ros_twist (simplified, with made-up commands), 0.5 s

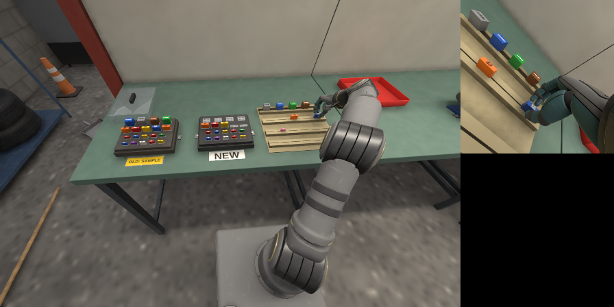R 573 -274 36, 10 0 -99, 99 0 10, 18, tips 13 24 104, 20 55 105, 6 55 106. Base. Camera 15 152 505, 62 -5 -78, -8 -100 0

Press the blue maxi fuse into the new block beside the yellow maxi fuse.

twist: {linear: {x: 0.000, y: 0.000, z: 0.000}, angular: {x: 0.00, y: 0.00, z: 0.00}}
gripper: {position: 0.008}
thumb: {thumb_x: 0.000, thumb_y: 0.009, thumb_z: 0.001}
index: {index_x: 0.000, index_y: -0.010, index_z: 0.000}
middle: {middle_x: 0.000, middle_y: -0.014, middle_z: 0.002}
cmd_vel: {linear: {x: 0.000, y: 0.000}, angular: {z: 0.000}}
